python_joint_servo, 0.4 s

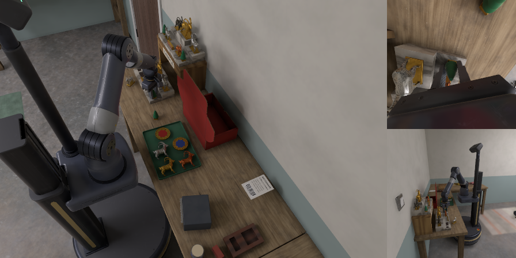R joints -48 54 77 0 49 107, 403 381 42, 0 0 -100, -86 -51 0, 29. Torso joints 515. Base. Camera 122 -691 1147, 27 55 -79, 91 -42 2
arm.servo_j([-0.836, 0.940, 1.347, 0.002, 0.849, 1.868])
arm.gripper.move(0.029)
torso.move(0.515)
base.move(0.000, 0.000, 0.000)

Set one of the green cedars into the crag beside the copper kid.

arm.servo_j([-0.832, 0.939, 1.350, 0.012, 0.841, 1.858])
arm.gripper.move(0.042)
